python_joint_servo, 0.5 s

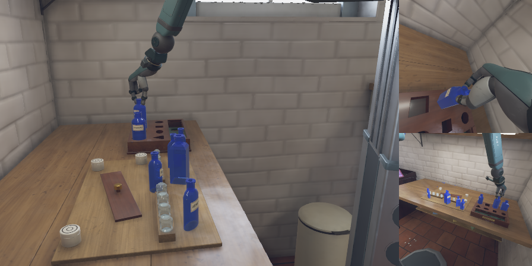R joints 21 83 66 -6 -3, 690 -225 942, -1 -3 -100, 95 -32 0, 8, tips 16 32 124, 16 65 125, 7 45 63. Torso joints 947. Camera 145 840 1159, 28 -92 -28, -96 -29 0
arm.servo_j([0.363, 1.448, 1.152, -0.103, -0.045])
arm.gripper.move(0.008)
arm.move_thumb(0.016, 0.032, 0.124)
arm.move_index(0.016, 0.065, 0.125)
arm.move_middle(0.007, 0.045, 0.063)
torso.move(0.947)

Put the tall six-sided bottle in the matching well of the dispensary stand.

arm.servo_j([0.363, 1.495, 1.110, -0.111, -0.045])
arm.gripper.move(0.000)
arm.move_thumb(0.018, 0.044, 0.121)
arm.move_index(0.018, 0.052, 0.122)
